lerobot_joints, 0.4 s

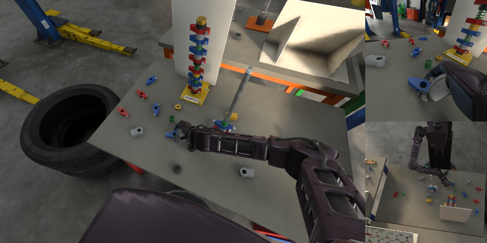R joints 61 11 -109 98 15 -40 105, 372 180 738, -23 45 -86, 90 45 0, 12, tips 12 22 104, 15 56 105, 5 37 58, -8 34 52, -18 33 47. Torso joints 629. Base. Head 24 59. Camera 113 27 1334, 47 22 -85, 41 -91 0
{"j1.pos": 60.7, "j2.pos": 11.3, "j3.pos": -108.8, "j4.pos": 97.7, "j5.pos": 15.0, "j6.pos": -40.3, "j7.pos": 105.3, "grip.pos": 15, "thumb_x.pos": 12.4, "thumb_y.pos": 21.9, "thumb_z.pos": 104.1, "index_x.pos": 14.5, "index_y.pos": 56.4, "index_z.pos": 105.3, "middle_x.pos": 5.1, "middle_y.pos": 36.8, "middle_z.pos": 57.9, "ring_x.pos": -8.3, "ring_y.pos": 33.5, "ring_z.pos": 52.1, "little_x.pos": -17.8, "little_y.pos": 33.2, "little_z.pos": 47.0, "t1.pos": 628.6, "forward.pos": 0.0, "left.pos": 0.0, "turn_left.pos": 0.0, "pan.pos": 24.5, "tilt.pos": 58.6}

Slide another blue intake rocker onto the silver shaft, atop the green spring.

{"j1.pos": 66.5, "j2.pos": 12.5, "j3.pos": -107.3, "j4.pos": 106.3, "j5.pos": 19.4, "j6.pos": -47.8, "j7.pos": 107.4, "grip.pos": 0, "thumb_x.pos": 14.7, "thumb_y.pos": 42.2, "thumb_z.pos": 97.2, "index_x.pos": 16.1, "index_y.pos": 36.2, "index_z.pos": 98.2, "middle_x.pos": 5.1, "middle_y.pos": 36.8, "middle_z.pos": 55.2, "ring_x.pos": -8.3, "ring_y.pos": 33.5, "ring_z.pos": 49.9, "little_x.pos": -17.3, "little_y.pos": 33.2, "little_z.pos": 44.9, "t1.pos": 628.4, "forward.pos": 0.0, "left.pos": 0.0, "turn_left.pos": 0.0, "pan.pos": 24.5, "tilt.pos": 58.6}
